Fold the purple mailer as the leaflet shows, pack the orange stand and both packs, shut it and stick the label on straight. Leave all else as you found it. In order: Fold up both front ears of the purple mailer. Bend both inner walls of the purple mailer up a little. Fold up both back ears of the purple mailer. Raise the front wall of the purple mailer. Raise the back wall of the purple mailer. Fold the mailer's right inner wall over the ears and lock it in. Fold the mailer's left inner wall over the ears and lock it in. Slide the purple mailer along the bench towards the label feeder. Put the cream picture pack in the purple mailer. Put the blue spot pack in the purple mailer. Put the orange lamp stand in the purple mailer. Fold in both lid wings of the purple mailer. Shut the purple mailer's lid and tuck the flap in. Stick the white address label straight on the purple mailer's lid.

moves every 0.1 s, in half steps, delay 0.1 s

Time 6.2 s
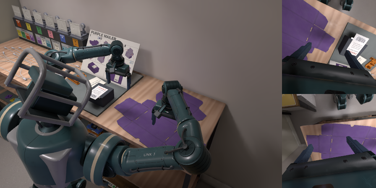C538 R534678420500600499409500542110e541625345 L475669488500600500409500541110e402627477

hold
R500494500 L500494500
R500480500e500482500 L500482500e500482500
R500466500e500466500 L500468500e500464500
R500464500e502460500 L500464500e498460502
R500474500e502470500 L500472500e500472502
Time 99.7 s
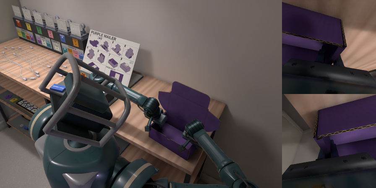C538 R573709421526591533421500562010e582656331 L530709455526591533421500562024e451653474

R484500520 L482500522
R469500539500500498497 L469500539
R461500549 L461502549
R459500551500500500500 L461500549
R459500551 L461500549500502500500
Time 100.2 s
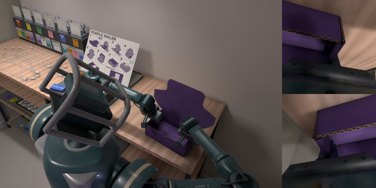C538 R567709429526591533421500562009e581656343 L523709464526591533421500562009e441653478

R462500546 L464500546500502500497
R475500529 L477500527
hold
hold
hold
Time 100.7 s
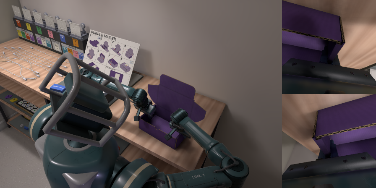C538 R560709437526591533422500562009e580656351 L517709471526591533421500562009e434653480

hold
B500504499
B499509497
B498515495
B496521493
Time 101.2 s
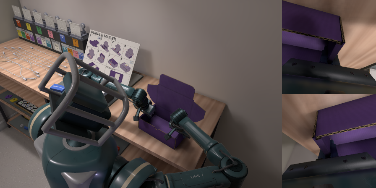C538 R558709438526591533422500562009e577656352 L515709472526591533422500562009e432653482

B496526491
B496530489
L500502500 B496533488
B495535488
B495536488
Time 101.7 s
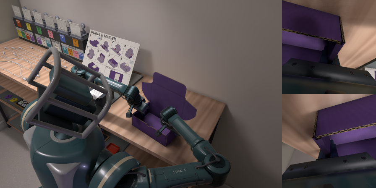C538 R547709442528591532424500566009e562656355 L506709478527591532424500566009e423653491

B495536488
B495534488
B495531489
B496527490
B497523492
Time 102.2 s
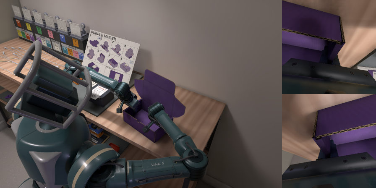C538 R535709447529591530427500569009e547656360 L495709485529591531427500569009e413653501

B498518494
B498512496
hold
hold
hold
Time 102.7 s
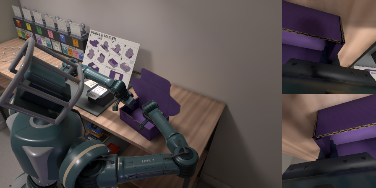C538 R532709448529591530428500570009e542656361 L492709487529591530428500570009e410653505

hold
hold
R500500500500500500511 L500500500500500500511
hold
hold
hold
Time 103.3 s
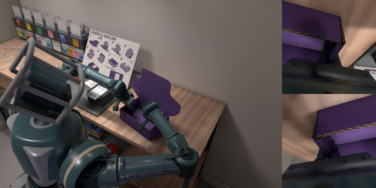C538 R532709448529591530428500569020e542656361 L492709487529591530428500569020e410653505

R495486495498500502500 L495484497498500500500
R485450485495500505500 L487448486495500505500
R479418478493502507500 L476418480491500508540
R479412476492504510503 L470412484491500508540
R487426478494510511500 L462428506489500508540
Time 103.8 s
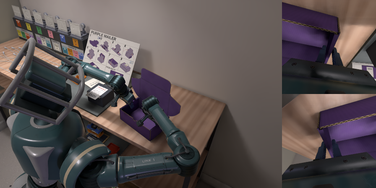C538 R529697445526593527429499570020e542649360 L489697484526593526428500570030e408646505

R503450485496522511500 L449454541489502506540
R514472489498530513500 L438476568489500506540
R519480492498534513500 L434486579489500506540
R521478492500534512500 L436484578491500504540
R518478490500534512500 L434484579491500504540
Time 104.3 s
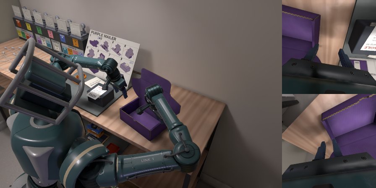C538 R531687441521596519447494585023e542646360 L474687497521596517429503570075e389646508

R518480490498534513500 L434484579489500506500
R521480492498534513500 L436482578489500506500
R519478492501532514500 L436482578491500506500
R517478492501532514500 L434482579491500504500e454494495
R519478492500534512500 L436482576491500504500
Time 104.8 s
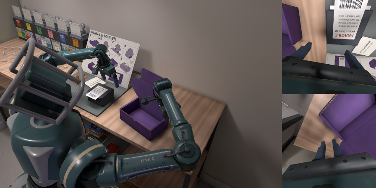C538 R536681439513598514477489597023e541644359 L456682518516598507429507570110e374647508

R519478492498534513500 L436484578491500506500
R519478492498534513500 L436484576491500506500
R519480492500534512500 L436484576491500506500
R519478492500534512500e497486496 L434484577491498506500
R519478492500532512500 L438486576491500506500
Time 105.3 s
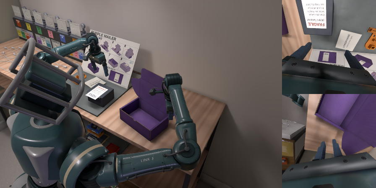C538 R541675437506599510509489599023e541642359 L439678539512599498428510569110e369646507

R517478492500532512500 L445496568491500504500
R519478492498534513500 L457518552495500503500
R519478492498534513500 L472542534496500503500
R517478494500534512500 L485566517
R519478494500534512500 L495582507
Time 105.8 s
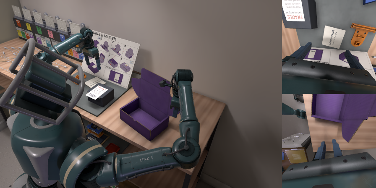C538 R545669435497599510540492591023e541640359 L427682553509599491428513568110e370649508

R517478492500532512500 L500588500
R517478492500532512500 L500574500
R519478494499534515500 L500540500
R515480495500528512500
R509490496499516506500
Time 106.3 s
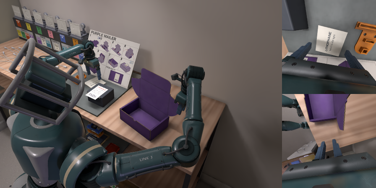C538 R550663433488599512567499574023e540638359 L427699553509599491428513568110e367654508

hold
hold
L495522497
L493544493500498502500e485506495
L493552495
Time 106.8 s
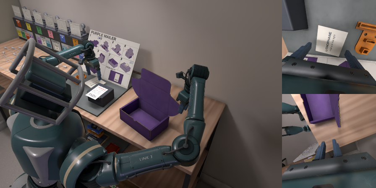C538 R551662433487598512570501571023e540638359 L427702552509599491428512568110e366655507

L500542498
L507526493
L510510490
L509502492505500503500
L504504497510500508500
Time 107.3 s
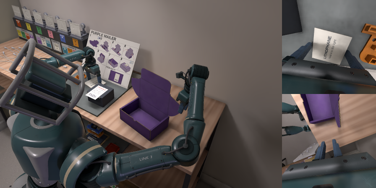C538 R551662433487598512570500571023e540638360 L427710551508599492427511567110e365657507

L502506500511500512500
L500506500511500512500
L500504500
hold
hold
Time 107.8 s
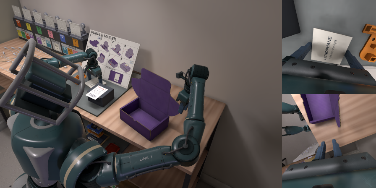C538 R551662433487598512570500572023e540638360 L428711551500600500427500568110e366656508

L500502500500500500497
hold
L500500500500500500497
hold
L500500500500500500497
hold
L500500500500500500497
hold
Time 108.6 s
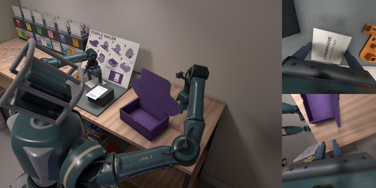C538 R551662433487598512570500571023e540638360 L428711551500600500427500568105e366656508

L500500500500500500497
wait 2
L500470500
L500438498
L502412498
L507408493
L525428472
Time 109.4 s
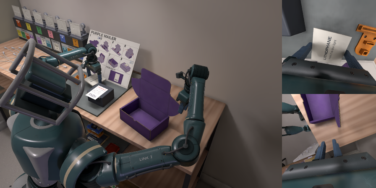C538 R551662433487598512570500571023e540638360 L428697550500600500427500568105e367651508

L547458450
L562482432500502502500
L570496423
L573500418
L573500416e542492504
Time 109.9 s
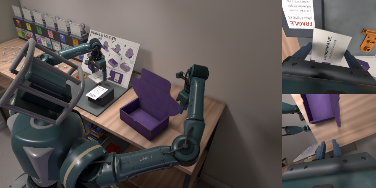C538 R551662433487598512570501572023e540638360 L442689535499600501427499568105e375649509

L573502418e547490503
R500500500 L573502418e555490501
L573502418498502500500e559492498
L573500418
L573498418
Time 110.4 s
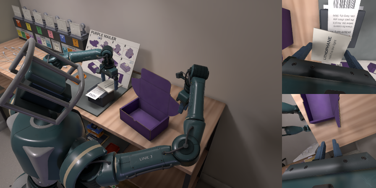C538 R551662433487598512570501571023e540638359 L462690513499600500428499569105e390647509

L573500418
L573500420
L573500420
L573500420500502498500
L573502420
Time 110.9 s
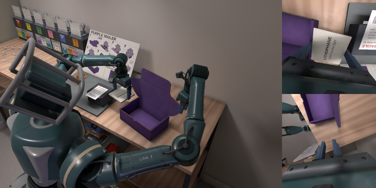C538 R551662433487598512570500572023e540638359 L481689491499600500428499569105e411645503

L579504425
L581504428
L584506430
L584506432500500500500
L584508432
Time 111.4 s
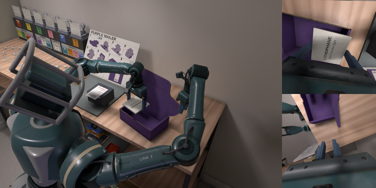C538 R551662433487598512570500572023e540638359 L503691471500600500428500570105e434645489

L579506437
L549504459
L518500486
hold
hold
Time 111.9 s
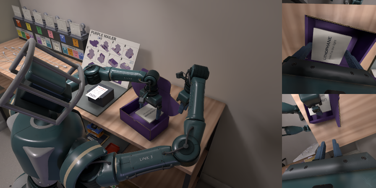C538 R551662433487598512570500572023e540638359 L516692461499600500428499570105e444645478

hold
hold
L500500502
L502500502
hold
hold
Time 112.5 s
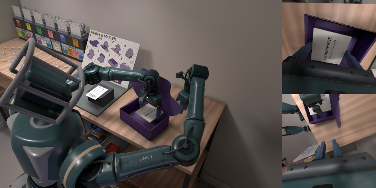C538 R551662433487598512570500572023e540638359 L516692461500600500428500570105e444645478

hold
L498534498
L496570499
L496588499
L500580500
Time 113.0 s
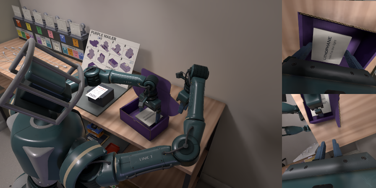C538 R551662433487598512570501572023e540638359 L516703461500600500428500570105e444651480

L500562498
L500542500
L500520500
hold
hold
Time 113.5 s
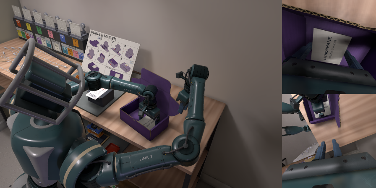C538 R551662433487598512570500572023e540638359 L516713461500600500428500570105e444657481

hold
L500500500
L500500500500500500505
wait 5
L500458500
L500414500500500500460
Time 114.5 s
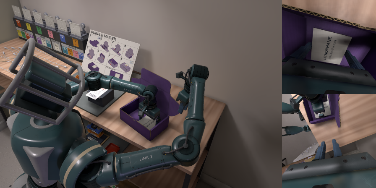C538 R551662433487598512570500572023e540638359 L516713461500600500428500570110e444655480

L496396503500498500460
L485410507500496500460
L458440523500484500460e464460534
L428472537500472500467
L411488547498466500500
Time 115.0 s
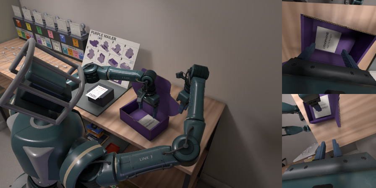C538 R551662433487598512570501572023e540638359 L510691464500600500423500564077e436644487

L408494549498466500500
L406494550500464502500
L406494550500464502500
L406494550500464502500
L408494549498464502500
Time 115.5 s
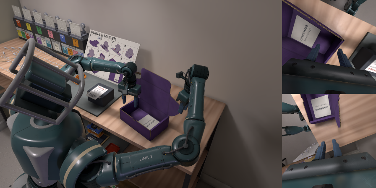C538 R551662433487598512570501572023e540638359 L485689477500600500407500536058e413643502

L408494547498464500500
L406494548500464500500
L406494550500466502500
L408494549500466502500
L410494547500464502500e403502503
